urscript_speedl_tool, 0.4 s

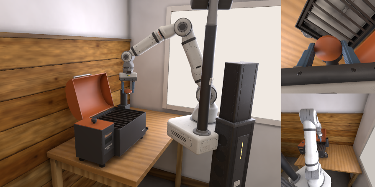R -78 303 1317, 0 100 -1, -97 0 -23, 54. Base. Camera 631, 0 23 97, 100 -2 0

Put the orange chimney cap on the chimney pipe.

speedl(in_tool([-0.230, -0.002, -0.071, 0.00, 0.00, -1.08]), a=5)
rq_move(152)
set_base([0.000, 0.000, 0.000])
